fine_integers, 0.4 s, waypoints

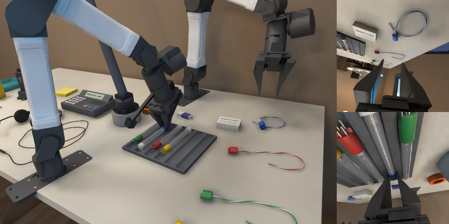R 163 17 24, -6 42 -90, -99 -11 1, 19. L 392 234 115, 21 -57 -79, 91 40 -4, 45. Camera 611 -447 387, -61 66 -44, 75 66 -6
16295,1743,2394,-20995,18775,4808,1938,39213,23361,11469,13893,21617,-5187,4536

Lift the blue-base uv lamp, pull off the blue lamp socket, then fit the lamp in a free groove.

16307,1747,2420,-20988,18768,4802,3212,39212,23361,11468,13893,21617,-5188,4532
